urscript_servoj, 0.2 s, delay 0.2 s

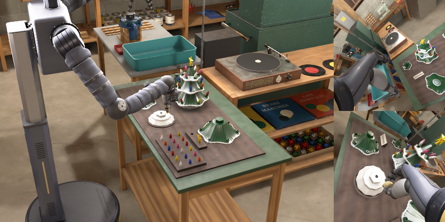R joints 26 29 -36 87 59 -62 -36, 530 -139 904, 0 0 -100, 49 87 0, 14, tips 15 31 124, 23 61 125, 7 61 125, -10 43 56, -22 42 51. L joints 83 54 -52 115 68 -100 51, 520 241 1308, 0 0 -100, -100 0 0, 96, tips 15 12 123, 21 -106 124, 4 -106 125, -13 -107 122, -28 -104 102. Torso joints 852. Base. Camera -143 -1928 2037, 30 80 -52, 94 -35 -1
servoj([0.4582, 0.5141, -0.6277, 1.5169, 1.0313, -1.0867, -0.6368]) # right
rq_move(217) # right
set_thumb([0.015, 0.031, 0.124]) # right
set_index([0.023, 0.061, 0.125]) # right
set_middle([0.007, 0.061, 0.125]) # right
set_ring([-0.010, 0.043, 0.056]) # right
set_little([-0.022, 0.042, 0.051]) # right
servoj([1.4480, 0.9359, -0.9027, 2.0053, 1.1841, -1.7514, 0.8849]) # left
rq_move(0) # left
set_thumb([0.015, 0.012, 0.123]) # left
set_index([0.021, -0.106, 0.124]) # left
set_middle([0.004, -0.106, 0.125]) # left
set_ring([-0.013, -0.107, 0.122]) # left
set_little([-0.028, -0.104, 0.102]) # left
set_torso([0.852])
set_base([0.000, 0.000, 0.0000])

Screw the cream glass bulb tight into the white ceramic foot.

servoj([0.4902, 0.4672, -0.6915, 1.5199, 1.0743, -1.1394, -0.7385]) # right
rq_move(255) # right
set_thumb([0.016, 0.043, 0.121]) # right
set_index([0.022, 0.055, 0.123]) # right
set_middle([0.006, 0.055, 0.123]) # right
set_ring([-0.011, 0.044, 0.055]) # right
set_little([-0.021, 0.041, 0.051]) # right
set_base([0.000, 0.000, 0.0004])
